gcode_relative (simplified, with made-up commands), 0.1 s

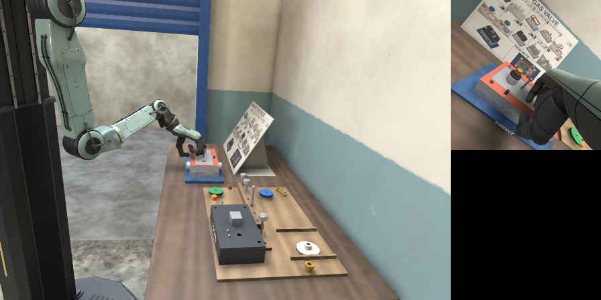R 339 429 865, 14 2 -99, 91 39 13, 12, tips 22 34 129, 23 78 131, 8 53 89, -14 49 79. Base. Camera 748 -782 1343, -20 92 -32, 97 23 7

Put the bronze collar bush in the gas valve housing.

G91 G1 X-0.8 Y-0.8 Z9.7
